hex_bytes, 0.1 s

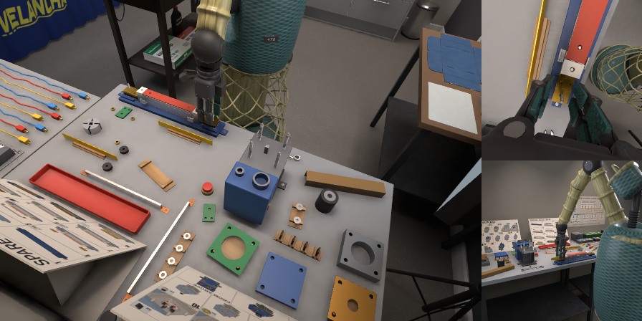R -54 602 665, 0 100 0, 40 0 92, 39. Base. Camera 668, 6 78 62, 100 -8 0

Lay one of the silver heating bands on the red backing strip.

7CD72176B7FF7FF7C7BBD800800800
